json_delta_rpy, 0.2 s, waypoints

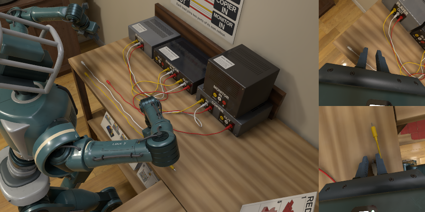R 400 -270 18, 3 -49 -87, -100 -5 0, 21. L 415 354 204, 42 28 -86, 57 -82 0, 23. Base. Camera 1 -793 993, 39 55 -73, 83 -56 2

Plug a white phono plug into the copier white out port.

{"right": {"position": {"x": -1.4, "y": 16.2, "z": 0.0}, "rotation": {"roll": 0.0, "pitch": 0.1, "yaw": 0.0}}, "left": {"position": {"x": 0.0, "y": -0.2, "z": 0.1}}}
